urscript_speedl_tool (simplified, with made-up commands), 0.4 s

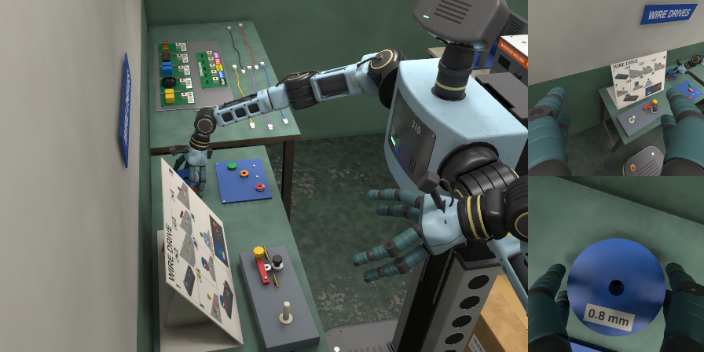R -232 1027 1251, -31 94 -16, -48 -1 88, 112, tips 19 -66 131, 19 66 132, -19 66 131, -19 -66 131. L 174 545 546, -81 51 30, 29 -10 95, 112, tips 19 66 131, 19 -66 131, -19 -66 131, -19 66 131. Base. Camera 1056, 1 62 78, 100 -1 0

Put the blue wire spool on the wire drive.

right: speedl(in_tool([0.000, 0.000, 0.000, 0.00, 0.00, 0.00]), a=5)
right: rq_move(48)
right: set_thumb([0.000, 0.035, 0.002])
right: set_index([0.000, -0.030, 0.000])
right: set_middle([0.000, -0.032, -0.001])
right: set_ring([0.000, 0.030, 0.000])
left: speedl(in_tool([0.000, 0.000, 0.000, 0.00, 0.00, 0.00]), a=5)
left: rq_move(0)
left: set_thumb([0.000, 0.000, 0.000])
left: set_index([0.000, 0.000, 0.000])
left: set_middle([0.000, 0.000, 0.000])
left: set_ring([0.000, 0.000, 0.000])
set_base([0.000, 0.000, 0.000])
